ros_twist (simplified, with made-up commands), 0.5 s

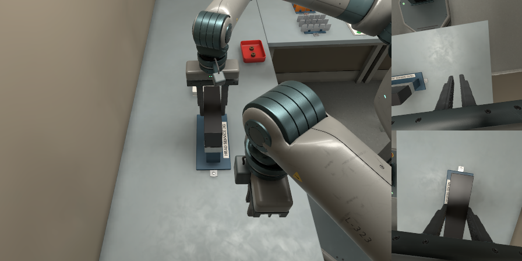R 635 -34 156, 0 0 -100, 100 0 0, 50. L 564 286 240, 0 -1 -100, 0 100 -1, 16. Base. Camera 647 477 729, 5 -61 -79, -100 -1 -5

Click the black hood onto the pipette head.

right_twist: {linear: {x: -0.001, y: 0.000, z: -0.020}, angular: {x: 0.00, y: 0.00, z: 0.00}}
right_gripper: {position: 0.039}
left_twist: {linear: {x: 0.000, y: 0.000, z: 0.000}, angular: {x: 0.00, y: 0.00, z: 0.00}}
left_gripper: {position: 0.016}
cmd_vel: {linear: {x: 0.000, y: 0.000}, angular: {z: 0.000}}
